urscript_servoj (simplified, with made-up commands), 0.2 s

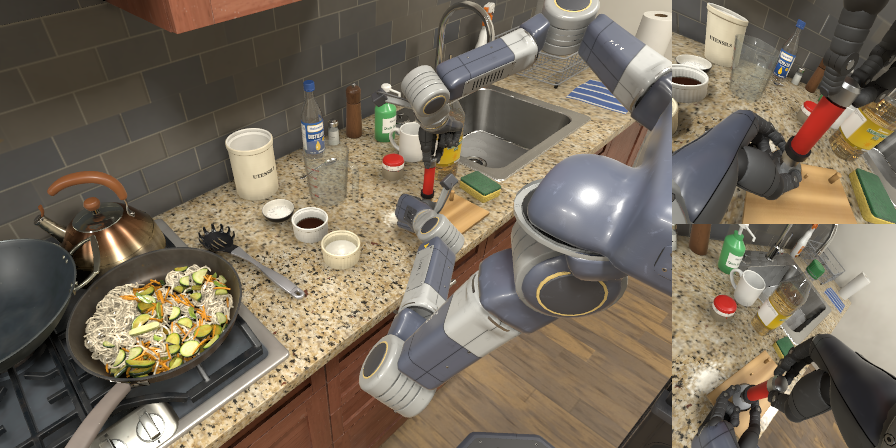R joints 8 105 -106 81 84 -106 136, 502 -98 203, -2 -2 -100, 35 -94 1, 16, tips 18 30 124, 23 62 126, 6 59 125, -10 43 56, -22 42 51. L joints 36 33 -95 94 -13 -34 122, 504 -93 79, 23 -84 -49, -97 -26 -1, 16, tips 18 -25 125, 16 -69 125, 6 -43 73, -10 -40 65, -22 -39 59. Torso joints 695. Base. Camera -38 622 759, 60 -48 -64, -66 -75 -4
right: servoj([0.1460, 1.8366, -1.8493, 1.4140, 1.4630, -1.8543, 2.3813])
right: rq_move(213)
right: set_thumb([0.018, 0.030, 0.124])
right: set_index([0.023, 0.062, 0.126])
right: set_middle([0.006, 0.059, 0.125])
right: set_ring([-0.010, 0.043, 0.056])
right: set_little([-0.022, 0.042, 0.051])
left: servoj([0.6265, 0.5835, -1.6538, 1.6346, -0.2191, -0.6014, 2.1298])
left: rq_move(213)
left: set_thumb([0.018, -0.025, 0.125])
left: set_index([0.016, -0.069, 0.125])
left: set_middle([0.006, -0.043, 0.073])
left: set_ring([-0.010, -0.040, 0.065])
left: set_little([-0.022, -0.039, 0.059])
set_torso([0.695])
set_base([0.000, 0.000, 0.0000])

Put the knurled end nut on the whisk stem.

right: servoj([0.1717, 1.8447, -1.8455, 1.4645, 1.4242, -1.8123, 2.3132])
right: rq_move(211)
right: set_thumb([0.018, 0.028, 0.124])
right: set_index([0.022, 0.063, 0.126])
right: set_middle([0.006, 0.060, 0.125])
right: set_little([-0.022, 0.042, 0.050])
left: servoj([0.6203, 0.5823, -1.6512, 1.6241, -0.2180, -0.6030, 2.1307])
left: rq_move(211)
left: set_thumb([0.015, -0.025, 0.124])
left: set_index([0.015, -0.070, 0.125])
left: set_middle([0.006, -0.043, 0.072])
left: set_ring([-0.010, -0.040, 0.064])
left: set_little([-0.021, -0.039, 0.059])
